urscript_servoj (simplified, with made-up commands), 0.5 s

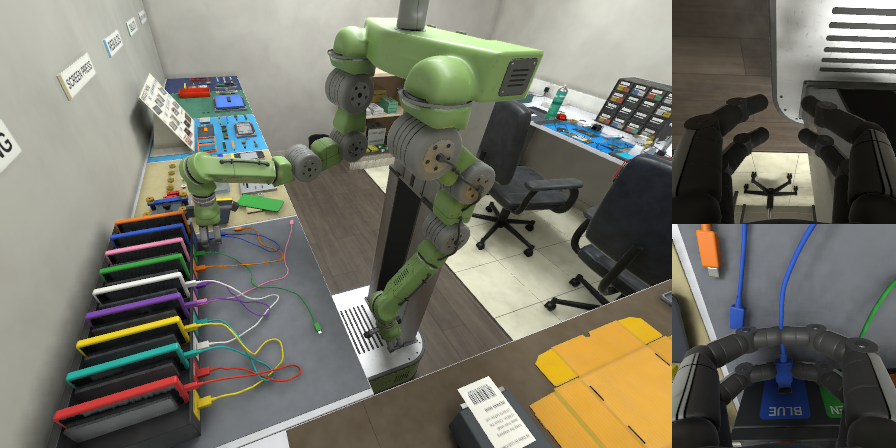R joints -11 -3 69 41 46 -129 -32, 551 -112 841, 7 0 -100, 1 100 0, 0, tips 18 -6 129, 18 3 129, -18 14 130, -18 -14 130. L joints 0 -55 41 49 164 59 -106, 18 198 462, -27 0 -96, 0 -100 0, 30, tips 18 23 147, 18 -23 147, -18 -23 147, -18 23 147. Torso joints 657. Base. Camera 457 675 1495, -29 -72 -63, -94 35 4
right: servoj([-0.1862, -0.0518, 1.1971, 0.7181, 0.7997, -2.2577, -0.5614])
right: rq_move(255)
right: set_thumb([0.018, -0.006, 0.129])
right: set_index([0.018, 0.003, 0.129])
right: set_middle([-0.018, 0.014, 0.130])
right: set_ring([-0.018, -0.014, 0.130])
left: servoj([-0.0001, -0.9603, 0.7209, 0.8549, 2.8647, 1.0340, -1.8453])
left: rq_move(194)
left: set_thumb([0.018, 0.023, 0.147])
left: set_index([0.018, -0.023, 0.147])
left: set_middle([-0.018, -0.023, 0.147])
left: set_ring([-0.018, 0.023, 0.147])
set_torso([0.657])
set_base([0.000, 0.000, 0.0000])

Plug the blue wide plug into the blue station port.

right: servoj([-0.1835, -0.0003, 1.1592, 0.6987, 0.7804, -2.2309, -0.5813])
right: set_thumb([0.018, 0.009, 0.117])
right: set_index([0.018, -0.021, 0.110])
right: set_middle([-0.018, -0.012, 0.111])
right: set_ring([-0.018, 0.012, 0.111])
left: set_thumb([0.018, 0.023, 0.146])
